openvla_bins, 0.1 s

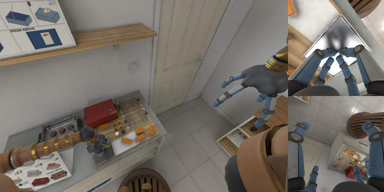R 436 25 482, 0 66 75, -99 9 -8, 195, tips 0 -110 179, 109 0 179, 0 109 179, -109 0 179. L -324 405 812, 0 66 75, 44 67 -59, 27, tips 0 24 178, 13 0 179, 0 -22 178, -13 0 179. Base. Camera 907, 0 -66 -75

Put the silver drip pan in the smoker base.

128 128 128 128 128 128 255 128 128 128 128 128 128 128 128 128 128 128 128 128 128 128 128 128 128 14 128 126 127 126 128 125 128 130 125 131 128 126 128 128 128
